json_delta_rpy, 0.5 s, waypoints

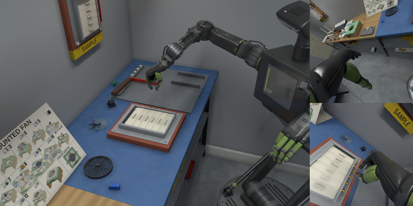R 501 -396 991, 1 7 -100, 74 -68 -3, 6, tips 15 32 124, 15 62 125, 7 44 74, -10 40 66, -22 39 60. L 320 297 1091, 0 0 -100, -100 0 0, 96, tips 15 12 123, 21 -106 124, 4 -106 125, -13 -107 122, -28 -104 102. Base. Camera 951 768 1744, -30 -77 -56, -92 38 -3

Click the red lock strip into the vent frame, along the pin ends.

{"right": {"position": {"x": 2.4, "y": 0.7, "z": -1.0}, "rotation": {"roll": 0.0, "pitch": 0.0, "yaw": 0.5}, "thumb": {"thumb_x": 0.1, "thumb_y": -0.2, "thumb_z": 0.0}, "index": {"index_x": -0.4, "index_y": 0.1, "index_z": 0.0}, "middle": {"middle_x": -0.1, "middle_y": 0.1, "middle_z": -0.6}, "little": {"little_x": 0.2, "little_y": 0.3, "little_z": -0.1}}, "left": {"position": {"x": 2.2, "y": 0.5, "z": -0.8}, "rotation": {"roll": 0.0, "pitch": 0.2, "yaw": 0.1}}, "base": {"forward": 41.8, "left": -84.9, "turn_left": 4.7}}
